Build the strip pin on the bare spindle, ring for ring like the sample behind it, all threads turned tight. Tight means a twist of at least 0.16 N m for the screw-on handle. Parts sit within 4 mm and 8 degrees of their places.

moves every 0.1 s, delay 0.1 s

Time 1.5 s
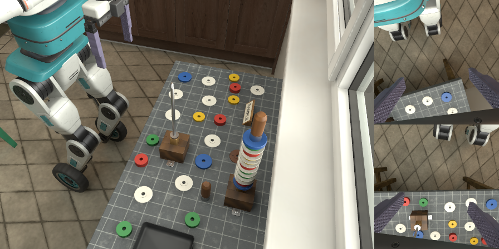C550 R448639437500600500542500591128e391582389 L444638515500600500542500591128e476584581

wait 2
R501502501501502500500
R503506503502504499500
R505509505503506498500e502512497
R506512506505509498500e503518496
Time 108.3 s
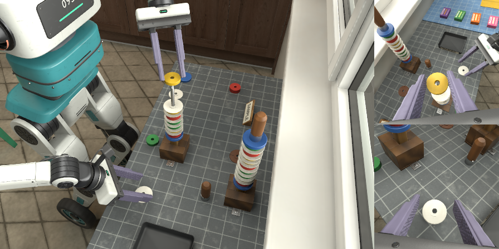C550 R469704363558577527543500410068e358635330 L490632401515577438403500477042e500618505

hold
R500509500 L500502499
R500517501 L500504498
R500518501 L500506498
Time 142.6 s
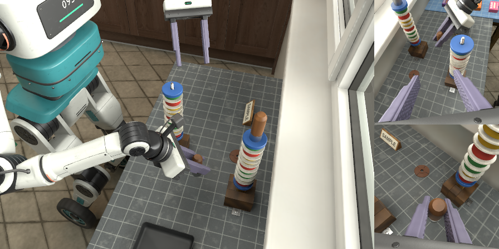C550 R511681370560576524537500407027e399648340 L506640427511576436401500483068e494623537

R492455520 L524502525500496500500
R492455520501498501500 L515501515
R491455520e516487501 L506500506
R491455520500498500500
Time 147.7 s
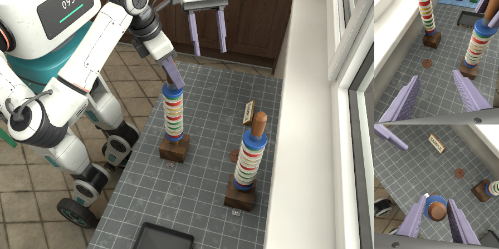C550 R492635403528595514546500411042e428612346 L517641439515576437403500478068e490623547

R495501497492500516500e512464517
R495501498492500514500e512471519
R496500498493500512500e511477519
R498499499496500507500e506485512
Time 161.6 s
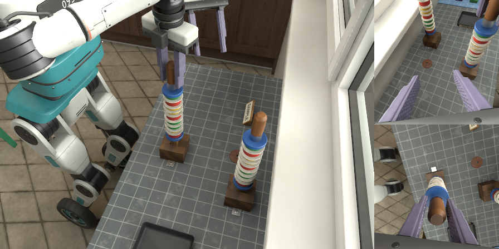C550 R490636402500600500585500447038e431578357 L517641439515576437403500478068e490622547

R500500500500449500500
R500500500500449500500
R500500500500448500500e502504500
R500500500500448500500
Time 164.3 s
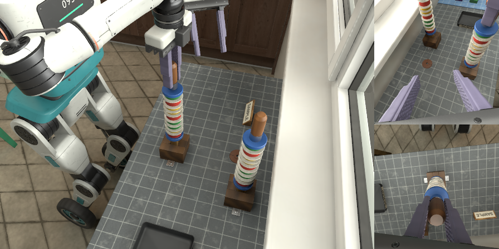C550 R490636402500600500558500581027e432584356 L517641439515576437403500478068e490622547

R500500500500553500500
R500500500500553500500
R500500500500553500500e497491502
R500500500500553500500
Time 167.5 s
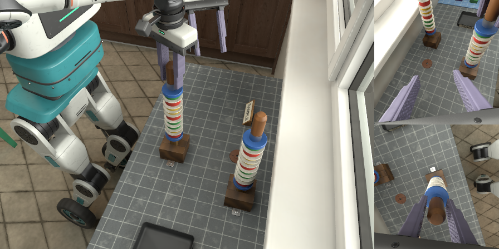C550 R490636402500600500424500565038e424559366 L517641439515576437403500478068e490622547

R500500500500449500500
R500500500500447500500
R500500500500447500500
R500500500500447500500
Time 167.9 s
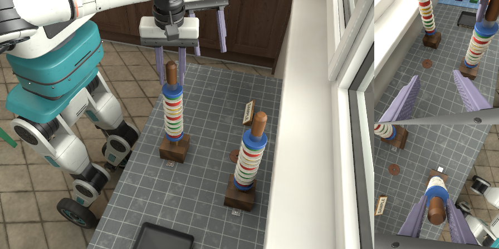C550 R490636402500600500400500493038e426564363 L517641439515576437403500478068e490622547

R500500500500447500500
R500500500500448500500
R500500500500448500500e502508496
R501501500500447500500
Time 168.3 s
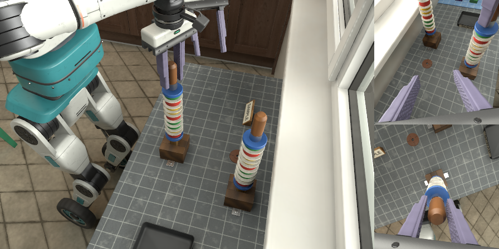C550 R490636402500600500436500423038e428570360 L517641439515576437403500478068e490622547

R500500500500447500500
R500500500500447500500
R500500500500447500500
R500501500500447500500
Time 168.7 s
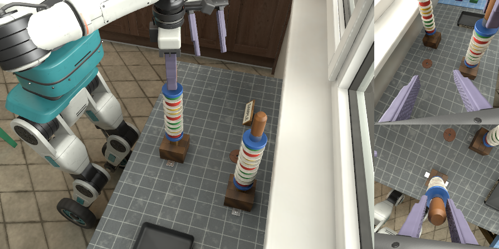C550 R490636402500600500513500401038e429574358 L517641439515576437403500478068e490622547

R500500500500447500500e501506497
R500500500501448500500
R500500500500448500500
R500500500500447500500
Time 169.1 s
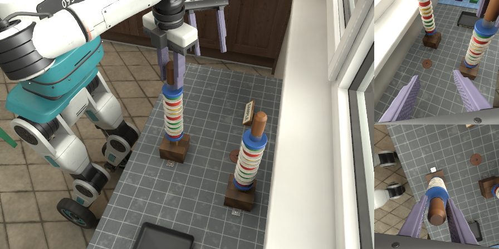C550 R490636402500600500581500441038e430577357 L517641439515576437403500478068e490622547

R500500500500447500500
R500501500500447500500
R500500500500447500500
R500500500500447500500e502504500
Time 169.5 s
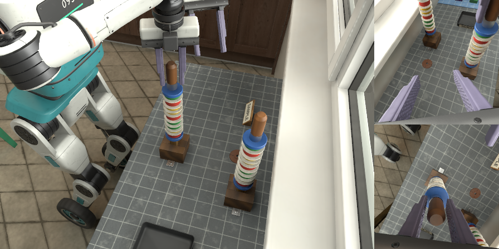C550 R490636402500600500598500519038e432582356 L517641439515576437403500478068e490622547

R500500500500447500500
R500500500500447500500
R500500500499447500500
R500500500499447500500
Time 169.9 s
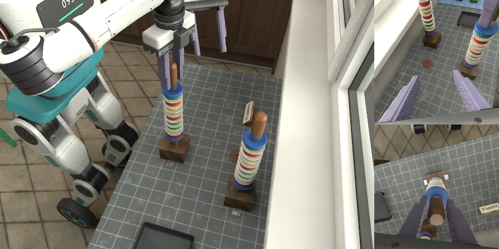C550 R490636402500600500553500584038e432584356 L517641439515576437403500478068e490622547

R500500501500447500500
R500500500500451500500
R500500499500470500500
R500500500500490500500
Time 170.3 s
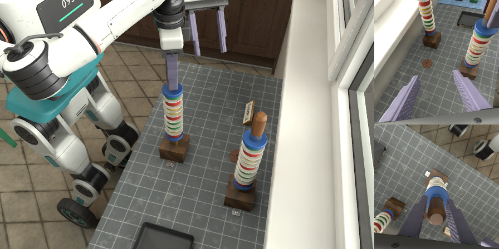C550 R490636402500600500482500598038e434587356 L517641439515576437403500478068e490622547

R500500500
hold
R500500500500501500482
hold
R500500500500500500500
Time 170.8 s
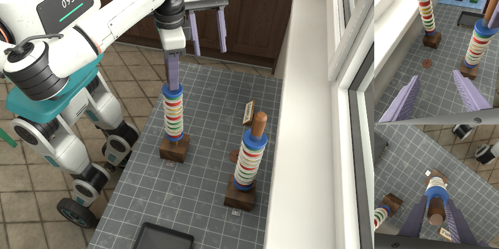C550 R490636402500600500479500598038e434587356 L517641439515576437403500478068e490622547

hold
hold
hold
R500500500500504500500
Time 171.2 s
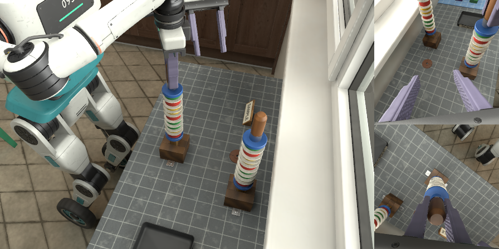C550 R490636402500600500479500598027e434587356 L517641439515576437403500478068e490622547

R500500500500523500500
R500500500500542500490e498492501
R500500500500551500500
R500500500500553500500
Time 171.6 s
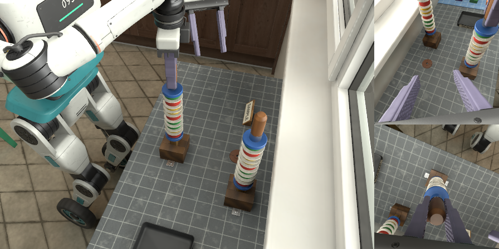C550 R490636402500600500513500599027e433586356 L517641439515576437403500478068e490622547

R500500500500553500500
R500500500500553500500
R500500500500553500500
R500500500500553500500e497492501
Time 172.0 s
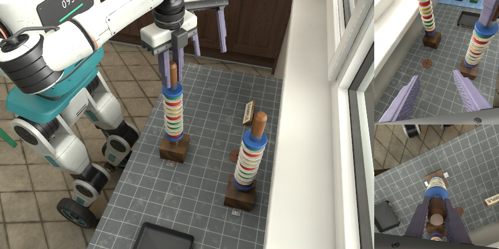C550 R490636402500600500581500559027e432583356 L517641439515576437403500478068e490622547

R500500500500553500500
R500500500500553500500
R500500500500553500500
R500500500500553500500
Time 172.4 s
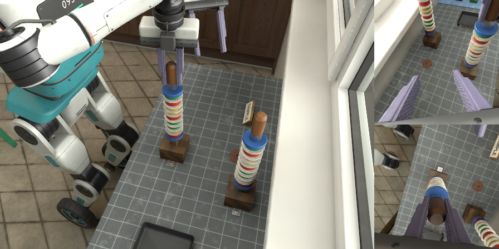C550 R490636402500600500598500481027e431580357 L517641439515576437403500478068e490622547

R500500500500553500500e496489502
R500500500500553500500
R500500501500553500500
R500500500500553500500
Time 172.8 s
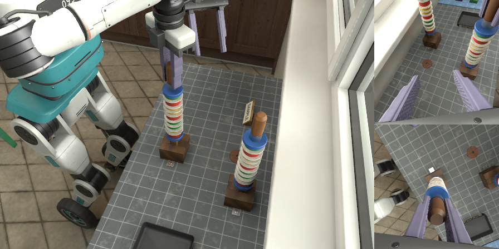C550 R490636402500600500554500416027e430576358 L517641439515576437403500478068e490622547

R500500500500553500500
R500500500500553500500
R500500500500553500500
R500500500500553500500e495488504
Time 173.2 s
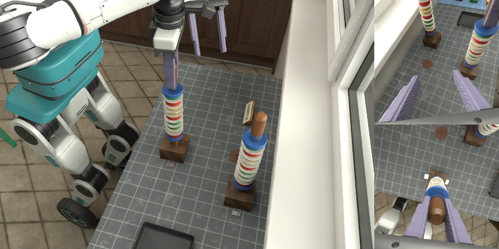C550 R490636402500600500475500403027e429573359 L517641439515576437403500478068e490622547

R500500500500553500500
R500500500500553500500
R500500500500553500500
R500500500500553500500
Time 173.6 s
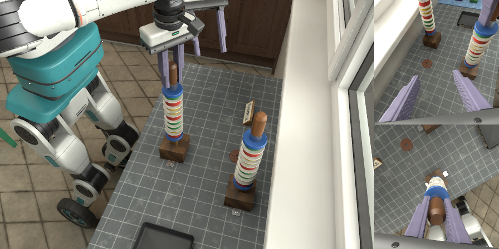C550 R490636402500600500412500452027e427568361 L517641439515576437403500478068e490622547

R500501500500552500500
R500501500500552500500e495487509
R500501500500553500500
R500501500500550500500
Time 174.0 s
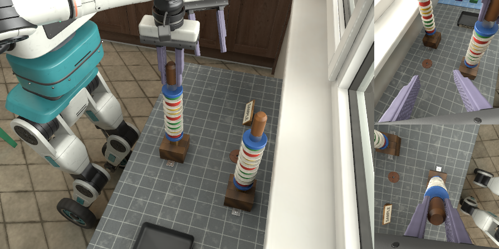C550 R490636402500600500405500530027e425563364 L517641439515576437403500478068e490622547

R500500500500530500500
R500500500500510500500
hold
hold
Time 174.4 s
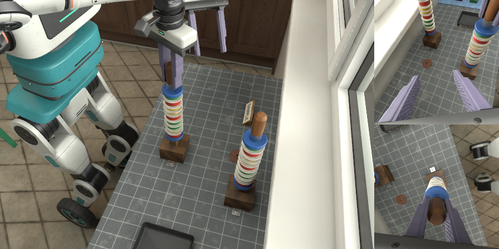C550 R490636402500600500429500571027e424560366 L517641439515576437403500478068e490623547

R500500500500500500511
hold
hold
hold
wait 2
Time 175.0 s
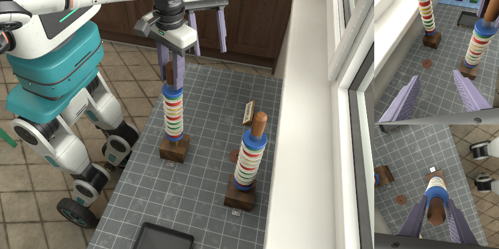C550 R490636402500600500430500571038e424560366 L517641439515576437403500478068e490623547

R500500500500496500500
R500500500500477500500
R500500500500457500500
R500500500500449500500
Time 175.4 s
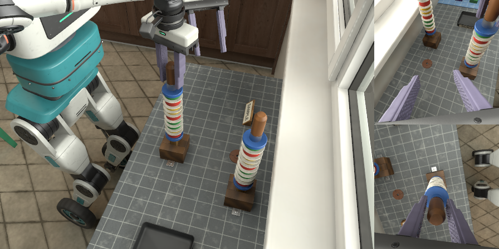C550 R490636402500600500414500552038e425561365 L517641439515576437403500478068e490623547

R500500500500448500500
R500500500500447500500
R500500500500447500500
R500501500500448500500
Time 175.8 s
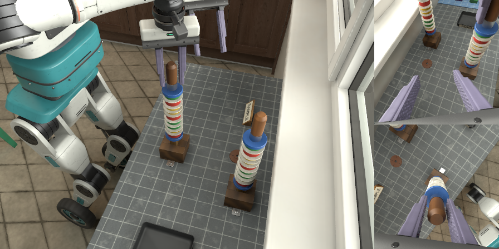C550 R490636402500600500404500473038e427566362 L517641439515576437403500478068e490623547

R500501500500448500500e503508495
R500500500500447500500
R500500500500447500500
R500500500500447500500
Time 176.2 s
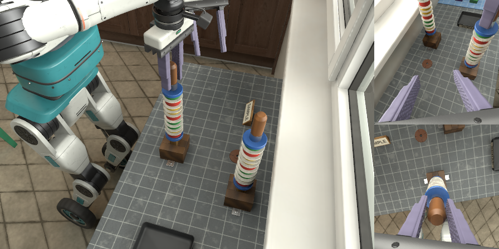C550 R490636402500600500453500412038e428571359 L517641439515576437403500478068e490622547

R501500500500447500500
R500500500500448500500
R500500500500448500500
R500500500500447500500e501506498
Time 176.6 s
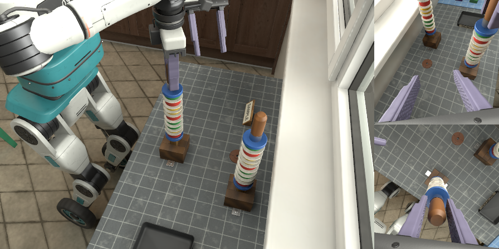C550 R490636402500600500531500405038e430575358 L517641439515576437403500478068e490622547

R500500500500447500500
R500500500500448500500
R500500500500448500500
R500500500500447500500
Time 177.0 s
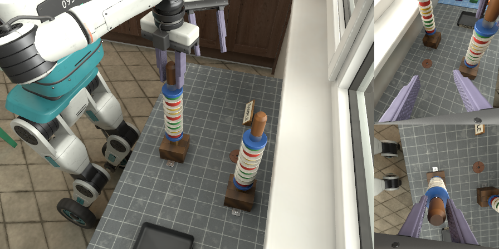C550 R490636402500600500590500457038e431579357 L517641439515576437403500478068e490622547

R500501500500447501500
R500500500500447500500
R500500500500447500500e501504499
R500500500500447500500
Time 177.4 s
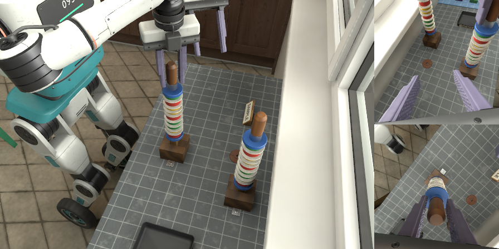C550 R490636402500600500593500537038e432583356 L517641439515576437403500478068e490622547

R500500501500447500500
R500500500500448500500
R500500500499448500500
R500501500500447500500
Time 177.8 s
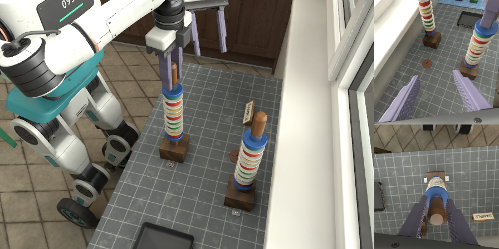C550 R490636402500600500537500593038e433585356 L517641439515576437403500478068e490622547

R500500500500451500500
R500500500500470500500
hold
R500500500
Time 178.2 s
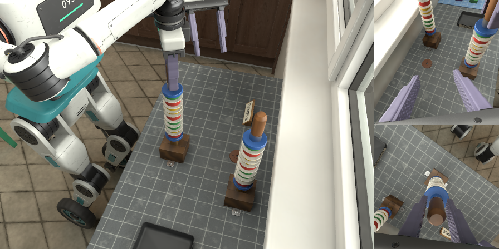C550 R490637402500600501481499598038e434588356 L517641439515576437403500478068e490622547

R500500499499500500500
hold
R500500500500500500481
hold
hold
